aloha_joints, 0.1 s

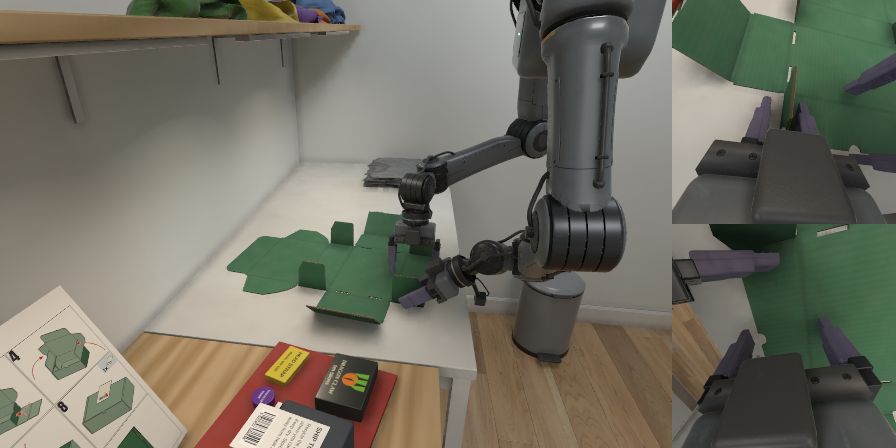R joints -9 6 -33 92 -37 -72 -20, 256 7 29, -3 21 -98, 100 0 -3, 94. L joints -7 26 -85 87 68 -27 34, 249 117 26, 79 0 -61, 0 -100 1, 36. Torso joints 694. Base. Camera 135 913 582, 30 -85 -42, -95 -32 -3
[-0.116, 0.456, -1.483, 1.516, 1.195, -0.463, 0.588, 0.39, -0.165, 0.100, -0.584, 1.606, -0.647, -1.265, -0.349, 1.00, 0.694, 0.000, 0.000, 0.000]

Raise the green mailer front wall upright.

[-0.113, 0.459, -1.478, 1.535, 1.187, -0.489, 0.574, 0.00, -0.158, 0.105, -0.592, 1.593, -0.638, -1.252, -0.350, 1.00, 0.694, 0.000, 0.000, 0.000]
